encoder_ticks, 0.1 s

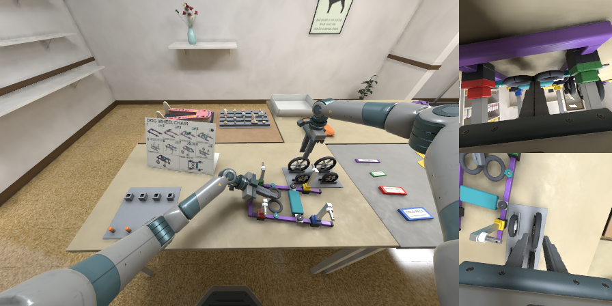R joints 95 40 -116 65 -76 72 -68, 733 -398 153, 0 0 -100, 100 1 0, 36. L joints 34 5 -51 78 -100 59 -62, 541 -219 44, -11 -88 -46, 99 -12 1, 0. Torso joints 805. Base. Head 0 43. Camera 139 -2 709, 73 0 -68, 0 -100 0
3133,2498,731,2788,1178,2864,1275,36,2435,2102,1473,2940,911,2715,1348,0,805,0,0,2048,2047,2535

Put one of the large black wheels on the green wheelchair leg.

3127,2495,731,2782,1177,2860,1271,36,2437,2101,1469,2935,905,2717,1352,5,804,0,0,2048,2047,2535
